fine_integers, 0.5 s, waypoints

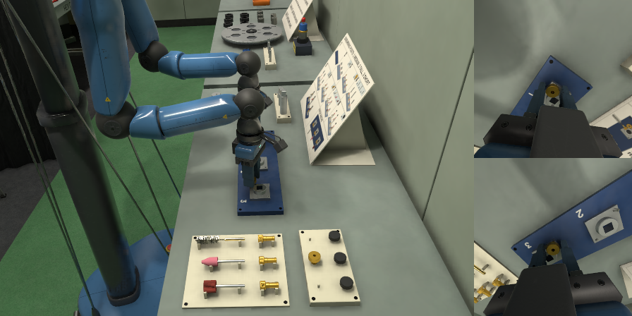R 348 -271 52, 0 0 -100, 61 79 0, 32. L 417 -21 51, 0 0 -100, 99 17 0, 31. Base. Camera 131 -1085 707, 18 80 -57, 97 -25 -5
34844,-27104,5217,-10058,-29741,36,3183,41749,-2119,5075,-20243,-24015,43,3127,0,0,0

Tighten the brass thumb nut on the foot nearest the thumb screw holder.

34860,-27110,5287,-10056,-29741,36,0,41762,-2124,5149,-20277,-23988,41,27,-3,-3,-1
